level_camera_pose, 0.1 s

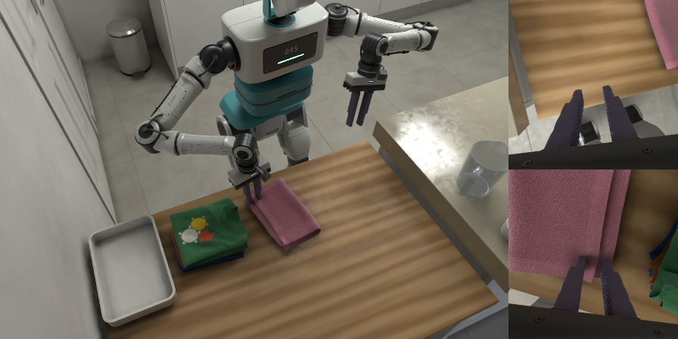R -24 1125 785, 8 100 -1, -85 6 -52, 23. L 318 961 976, -12 94 -31, -93 -22 -30, 30. Base. Camera 1952, -2 78 63, 100 2 0
R494781446508600499415506448023 L580740494488594469407478470030 B500500500

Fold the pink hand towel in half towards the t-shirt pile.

R494781446508600499415506448016
